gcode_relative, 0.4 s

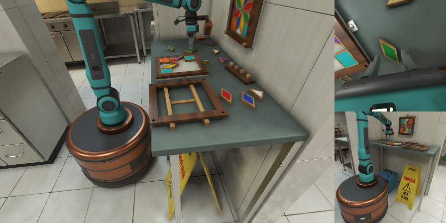R 620 98 902, 0 0 -100, 16 99 0, 57. Camera 396 -921 1232, 4 78 -63, 99 -10 -6

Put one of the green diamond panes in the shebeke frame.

G91 G1 X-0.3 Y-0.3 Z-15.0
